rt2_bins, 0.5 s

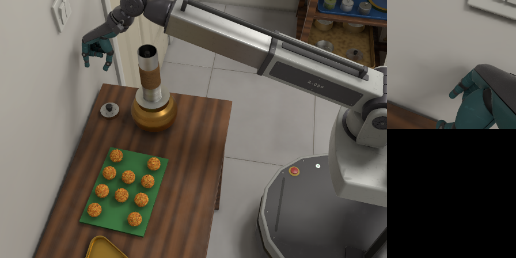R 874 85 232, -1 39 -92, 100 0 -1, 22, tips 15 19 122, 15 76 123, 6 37 87, -8 31 78, -18 32 71. Camera 366 928 1219, 14 -56 -81, -97 -24 0

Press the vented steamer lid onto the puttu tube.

0 127 115 44 131 125 176 195 128 128 128 128 128 128 128 128 128 128 128 128 128 128 128
